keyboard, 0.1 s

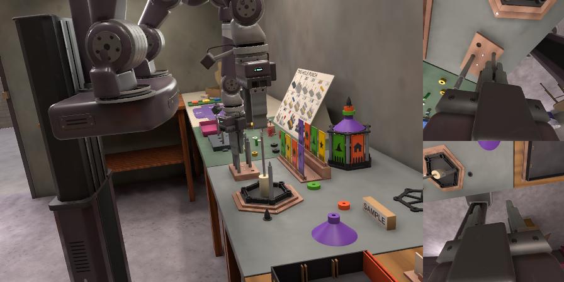R 74 179 760, 0 100 0, 15 0 -99, 52. L 46 374 1175, 0 100 0, -87 0 -49, 10. Base. Camera 475, -3 27 96, 99 11 0

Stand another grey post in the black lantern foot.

L> r13 w1 x10
